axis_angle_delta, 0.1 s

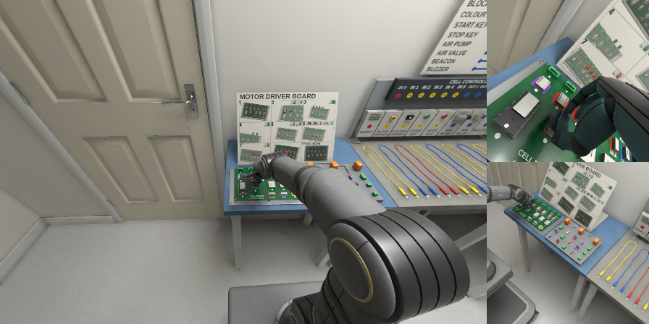R 478 82 42, 2 11 -99, 100 -3 2, 6, tips 14 25 90, 15 50 92, 5 37 59. Base. Camera 23 154 550, 74 -5 -67, -6 -100 0

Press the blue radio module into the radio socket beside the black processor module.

position: 0.0 0.1 -0.1; rotation: 0.97 -0.01 0.23 0.1; gripper: 0.4; thumb: 0.0 0.1 0.0; index: 0.0 -0.1 -0.2; middle: 0.0 0.0 0.0
base: 0.0 0.0 0.0
